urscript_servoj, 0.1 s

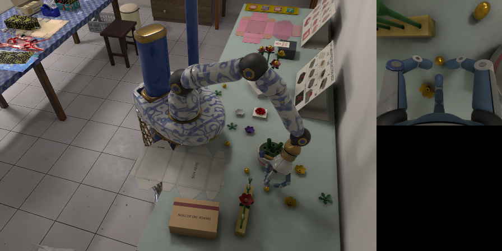R joints -23 55 0 90 -29 51 -50, 518 94 41, -5 -42 -91, -9 90 -42, 31, tips 0 -23 133, 20 12 133, -21 11 133. Torso joints 593. Base. Camera 892 -553 1085, -59 40 -70, 60 80 -5
servoj([-0.3981, 0.9661, 0.0049, 1.5750, -0.5001, 0.8917, -0.8716])
rq_move(200)
set_thumb([0.000, -0.023, 0.133])
set_index([0.020, 0.012, 0.133])
set_middle([-0.021, 0.011, 0.133])
set_torso([0.593])
set_base([0.000, 0.000, 0.0000])

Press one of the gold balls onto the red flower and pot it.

servoj([-0.2954, 0.8910, 0.0524, 1.6692, -0.4426, 0.7627, -0.9394])
set_index([0.019, 0.011, 0.133])
set_middle([-0.020, 0.011, 0.133])
set_base([0.000, 0.000, 0.0001])
